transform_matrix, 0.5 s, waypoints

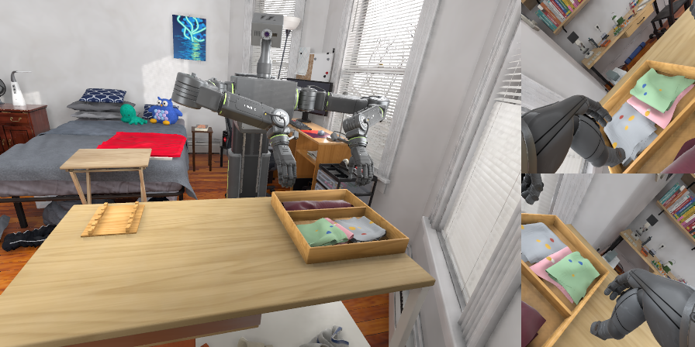R 486 -11 166, 0 0 -100, 99 10 0, 45, tips 13 10 105, 18 68 105, 4 68 105, -11 68 102, -23 70 91. L 501 240 168, 0 0 -100, -99 11 0, 44, tips 13 -11 104, 18 -68 105, 4 -68 105, -11 -69 102, -23 -70 92. Base. Camera 1226 -319 499, -89 26 -37, 25 96 8
right matrix: -0.104 0.995 -0.002 0.486 0.995 0.104 -0.002 -0.011 -0.001 -0.003 -1.000 0.166; gripper: 0.045; thumb: 0.013 0.010 0.105; index: 0.018 0.068 0.105; middle: 0.004 0.068 0.105; ring: -0.011 0.068 0.102; little: -0.023 0.070 0.091
left matrix: -0.106 -0.994 -0.001 0.501 -0.994 0.106 0.001 0.240 -0.001 0.001 -1.000 0.168; gripper: 0.044; thumb: 0.013 -0.011 0.104; index: 0.018 -0.068 0.105; middle: 0.004 -0.068 0.105; ring: -0.011 -0.069 0.102; little: -0.023 -0.070 0.092
base: 0.000 0.000 0.000

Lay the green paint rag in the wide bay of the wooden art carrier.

right matrix: -0.095 0.995 0.028 0.479 0.995 0.095 0.000 -0.020 -0.002 0.027 -1.000 0.181; gripper: 0.073; thumb: 0.013 -0.005 0.105; index: 0.018 0.085 0.105; middle: 0.004 0.084 0.105; ring: -0.011 0.083 0.102; little: -0.023 0.082 0.089
left matrix: -0.095 -0.995 0.025 0.491 -0.995 0.095 -0.001 0.242 -0.001 -0.025 -1.000 0.183; gripper: 0.074; thumb: 0.013 0.006 0.104; index: 0.018 -0.085 0.105; middle: 0.004 -0.085 0.105; ring: -0.011 -0.085 0.102; little: -0.023 -0.082 0.089
